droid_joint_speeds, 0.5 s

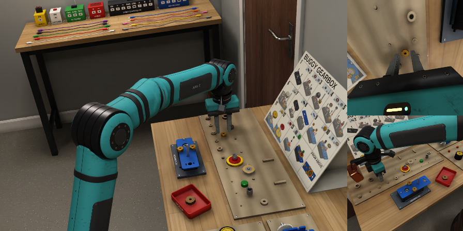R joints 15 20 85 0 75 -44, 824 -199 42, 0 0 -100, -49 87 0, 30. Camera -427 -597 928, 77 36 -53, 37 -93 -10

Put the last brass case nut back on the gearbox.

[0.00, 0.01, 0.04, 0.00, -0.05, 0.00, 0.73]
